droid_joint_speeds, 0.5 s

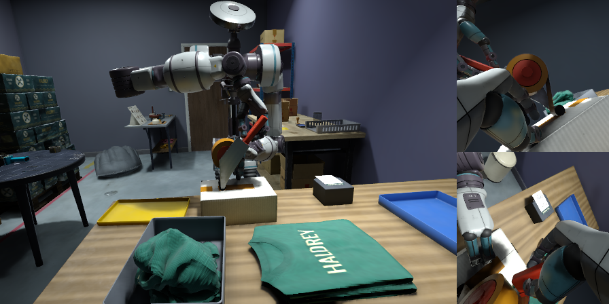R joints 87 38 -80 115 74 -73 -34, 602 -20 301, 42 -27 -86, -16 92 -36, 17, tips 22 42 152, 30 79 154, 5 79 154. L joints -4 9 -29 120 -33 -19 33, 537 -54 132, 74 -27 -62, -59 20 -78, 11, tips 21 -44 153, 30 -75 154, 6 -75 155. Torso joints 562. Base. Camera 1473 -172 473, -96 8 -26, 9 100 -3

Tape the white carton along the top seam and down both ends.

[-0.01, 0.17, 0.02, 0.05, 0.06, 0.03, -0.12, 0.98, -0.003, 0.000, 0.002, 0.000, 0.000, 0.000, 0.000, 0.000, 0.000, 0.00, 0.00, 0.00, 0.00, 0.00, 0.00, 0.00, 0.70, 0.001, 0.007, -0.001, 0.000, 0.000, 0.000, 0.000, 0.000, 0.000, -0.001, 0.000, 0.000, 0.000]
